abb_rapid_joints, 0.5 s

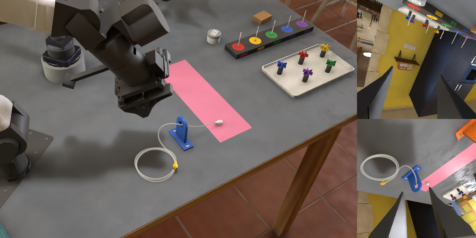R joints 30 -23 128 42 83 12, 273 -141 914, 39 38 -84, -40 89 21, 41. L joints -59 -65 166 14 17 -15, 267 333 933, 95 -27 -12, 25 96 -16, 75. Camera 498 -650 1460, -20 66 -72, 94 34 6
T_ROB_R: MoveAbsJ [30.1,-22.5,127.9,42.3,82.6,11.5], vmax, fine, tool0;
T_ROB_R: g_MoveTo 41.0;
T_ROB_L: MoveAbsJ [-58.6,-65.2,166.1,14.0,17.2,-14.6], vmax, fine, tool0;
T_ROB_L: g_MoveTo 75.0;

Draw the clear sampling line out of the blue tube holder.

T_ROB_R: MoveAbsJ [36.6,-18.1,126.5,41.3,90.3,5.5], vmax, fine, tool0;
